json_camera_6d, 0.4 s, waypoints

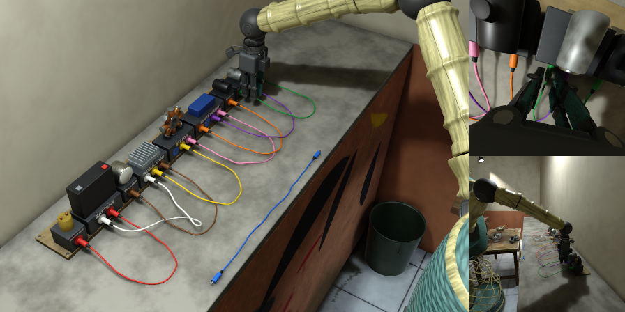R 55 -202 1681, -1 73 68, 55 -56 62, 21. Base. Camera 2053, 0 -74 -67
{"arm": {"position": [0.055, -0.202, 1.681], "rotation": [-0.838, -0.377, 0.395, 0.546, -0.565, 0.619], "gripper": 0.021}, "base": [0.000, 0.000, 0.000]}

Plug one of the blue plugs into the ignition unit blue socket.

{"arm": {"position": [0.097, -0.181, 1.621], "rotation": [-0.657, -0.517, 0.549, 0.754, -0.441, 0.487], "gripper": 0.033}, "base": [0.000, 0.000, 0.000]}
